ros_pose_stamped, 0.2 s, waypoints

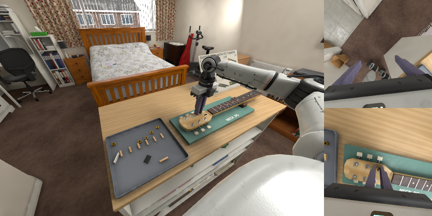R 434 -471 64, 0 0 -100, -1 -100 0, 15. L 439 322 202, 0 0 -100, 74 -68 0, 128. Base. Camera 142 -46 466, 66 -42 -62, -54 -84 0
right_pose: {position: {x: 0.4340, y: -0.4712, z: 0.0635}, orientation: {x: 1.000, y: -0.005, z: 0.001, w: 0.000}}
right_gripper: {position: 0.0149}
left_pose: {position: {x: 0.4395, y: 0.3218, z: 0.2016}, orientation: {x: -0.915, y: -0.403, z: 0.002, w: 0.000}}
left_gripper: {position: 0.1280}
base: {forward: 0.0000, left: 0.0000, turn_left: 0.000}

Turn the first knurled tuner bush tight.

right_pose: {position: {x: 0.4339, y: -0.4713, z: 0.0635}, orientation: {x: 1.000, y: 0.027, z: 0.001, w: 0.000}}
right_gripper: {position: 0.0000}
left_pose: {position: {x: 0.4395, y: 0.3218, z: 0.2016}, orientation: {x: -0.915, y: -0.403, z: 0.002, w: 0.001}}
